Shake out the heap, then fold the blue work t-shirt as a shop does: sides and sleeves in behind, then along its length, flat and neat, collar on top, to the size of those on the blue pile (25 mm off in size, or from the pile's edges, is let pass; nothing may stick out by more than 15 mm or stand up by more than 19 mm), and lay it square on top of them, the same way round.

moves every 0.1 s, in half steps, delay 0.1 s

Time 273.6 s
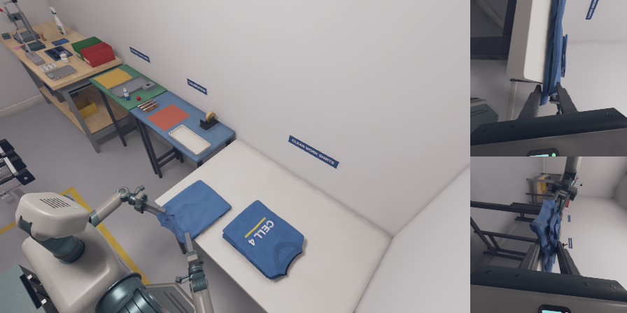C548 R438817397468513594499401513041e482792254 L403818430592519465523403509038e296796382

R499498498503506501496 L499498498501496497496
L496498497501496497500
R498498496500504500497 L496498497500494500497
R501498497500504500500 L496498497500494500500
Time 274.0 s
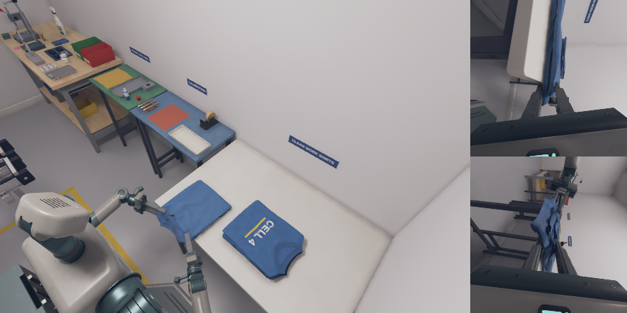C548 R437817397471512595500401512033e479793252 L403818430593518467522403509030e296797380

R501498497500504500495 L499498498500494500496
R499500498503504501500
R499498498503504501497 L499498498500494500497
R499500498503504501500
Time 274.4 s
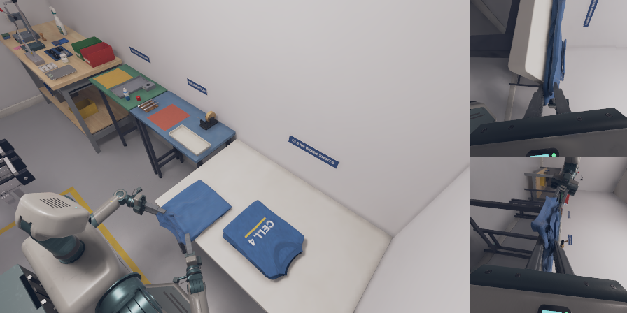C548 R438817397473511596500401512025e476794251 L403818430594518470522403510023e296797378

R501500497500504500500 L499498498499494498500
R501500497500504500500
L499498498
hold
